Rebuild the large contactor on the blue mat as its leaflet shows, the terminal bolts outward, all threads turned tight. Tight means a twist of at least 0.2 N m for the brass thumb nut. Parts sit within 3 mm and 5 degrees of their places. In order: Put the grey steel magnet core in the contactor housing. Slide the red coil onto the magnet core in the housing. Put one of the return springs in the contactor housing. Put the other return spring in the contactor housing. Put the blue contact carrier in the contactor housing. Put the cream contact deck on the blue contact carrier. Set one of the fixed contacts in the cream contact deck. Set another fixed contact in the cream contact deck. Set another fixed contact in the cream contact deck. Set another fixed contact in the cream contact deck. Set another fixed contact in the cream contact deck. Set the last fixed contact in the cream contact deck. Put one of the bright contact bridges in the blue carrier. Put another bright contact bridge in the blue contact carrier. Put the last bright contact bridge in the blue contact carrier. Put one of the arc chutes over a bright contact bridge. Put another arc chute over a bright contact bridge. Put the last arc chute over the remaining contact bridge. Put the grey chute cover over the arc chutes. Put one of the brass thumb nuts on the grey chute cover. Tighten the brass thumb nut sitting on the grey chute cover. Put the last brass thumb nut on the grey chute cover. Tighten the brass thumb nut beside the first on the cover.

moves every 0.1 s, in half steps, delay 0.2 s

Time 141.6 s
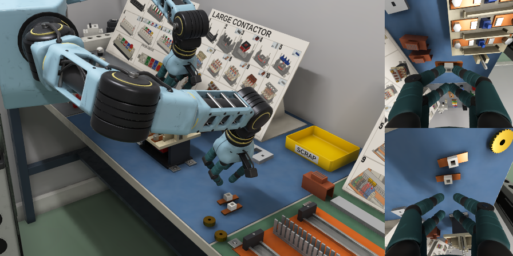C528 R521657487481591536411500454015t519484631i519516631m481516631r481485631e475582421 L487632552479591535416501446010t519513630i519487631m481496628r481506628e459566597

L475534428498488500500
L485540461
R498498502 L492530485
Lt500489496i500518492m500509496r500491496
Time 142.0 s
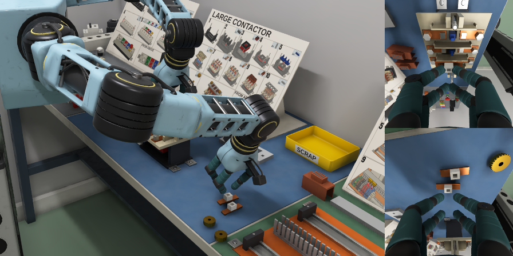C528 R521658485479591535414500449015t519484631i519516631m481516631r481485631e476582421 L483635538476591533420500440010t519513630i519487631m481496628r481506628e460569586

Lt500494498i500511496m500503499r500498499
hold
hold
hold
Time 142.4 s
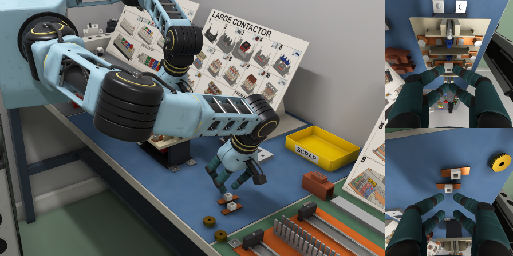C528 R521658485479591535414500449015t519484631i519516631m481516631r481485631e476582421 L483638537476591532420500439011t519513631i519486631m481495628r481508628e461571586

hold
hold
R498498502
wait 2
R496498502 L498502502
L498506502500500502500
L498510500
L496510500
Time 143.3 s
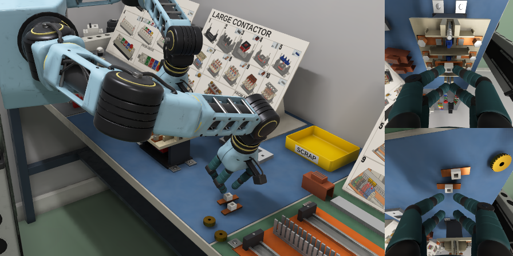C528 R522658485479591535414500449015t519484631i519516631m481516631r481485631e476582421 L483638537476591532420500439011t519513631i519486631m481495628r481508628e461571586

L496512500
L496512502
L496514502
L498514502
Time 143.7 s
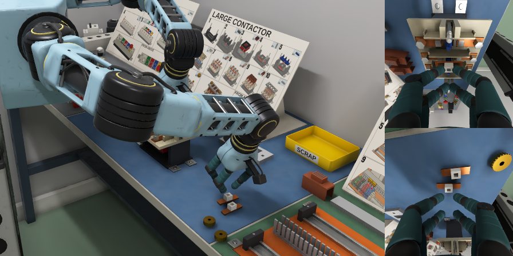C528 R521658485479591535414500449015t519484631i519516631m481516631r481485631e476582421 L483640537475591532420499439011t519513631i519486631m481495628r481508628e461572585

L498512500
L498508500
hold
hold
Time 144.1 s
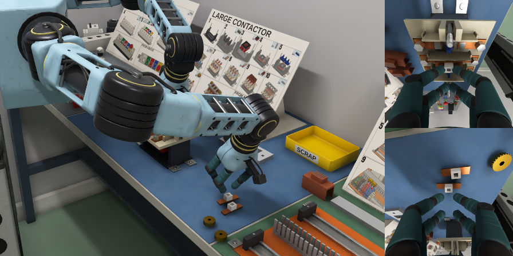C528 R521658485479591535414500449015t519484631i519516631m481516631r481485631e476582421 L483642537475591532420499439011t519513631i519486631m481495628r481508628e461573585

hold
hold
hold
hold
